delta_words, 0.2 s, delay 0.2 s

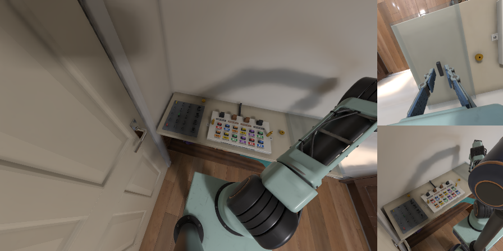R 731 604 333, -1 100 0, -96 -1 27, 30. Base. Camera 701, 0 84 54, 100 0 0

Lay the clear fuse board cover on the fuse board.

R right 2 down 7 near 1 cw 1 B500500500
